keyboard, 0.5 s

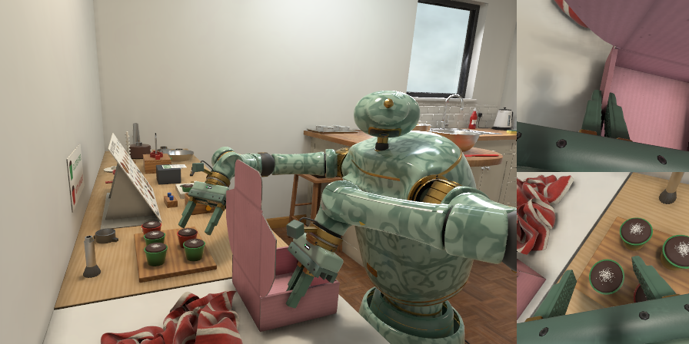R -155 347 825, -34 71 -62, -88 0 47, 76. L 76 390 580, -43 89 -17, -36 0 93, 6. Base. Camera 448, 1 23 97, 100 -3 0

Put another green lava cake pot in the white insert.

R> a3 f44 s6 x3
